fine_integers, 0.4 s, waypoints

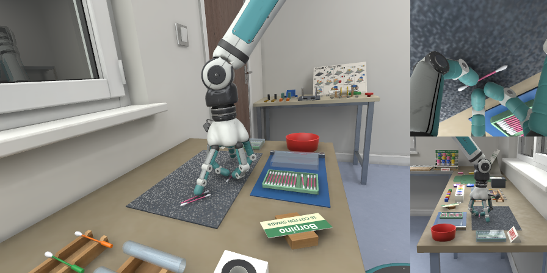R 546 236 5, -5 -1 -100, -99 -14 5, 13, tips 0 -14 133, 112 -37 129, 9 12 133, -9 12 132, -113 -36 129. Base. Camera 300 669 246, 57 -78 -25, -82 -57 -11
54596,23560,476,23377,-20338,-535,1332,0,-1432,13304,11249,-3685,12938,889,1206,13259,-885,1170,13245,-11261,-3649,12921,0,0,0

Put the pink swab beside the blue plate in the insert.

57120,27049,12978,23775,-20676,22,1387,0,-1419,13221,11188,-3683,12994,937,1177,13327,-902,1139,13313,-11248,-3656,12933,-6,-2,-1
